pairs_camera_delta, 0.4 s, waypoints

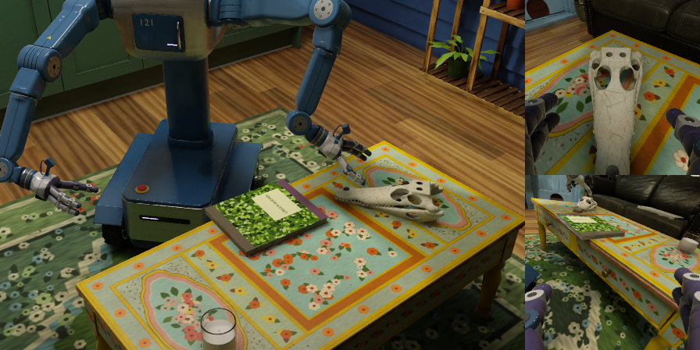R -496 65 1819, 94 33 3, -9 33 -94, 126, tips 0 -75 146, 12 74 147, -12 74 147. L 294 -23 1915, 82 55 19, -20 58 -79, 115, tips 0 67 145, 12 -66 147, -12 -66 147. Camera 1181, 1 -83 -56

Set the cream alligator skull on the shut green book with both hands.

R: position x=-1 y=+25 z=+18 thumb thumb_x=+0 thumb_y=+0 thumb_z=+0 index index_x=+0 index_y=+0 index_z=+0 middle middle_x=+0 middle_y=+0 middle_z=+0 | L: position x=+0 y=+26 z=+18 rotation rx=+0.0 ry=-0.1 rz=+0.1 grip=+1 thumb thumb_x=+0 thumb_y=+0 thumb_z=+0 index index_x=+0 index_y=+0 index_z=+0 middle middle_x=+0 middle_y=+1 middle_z=-1
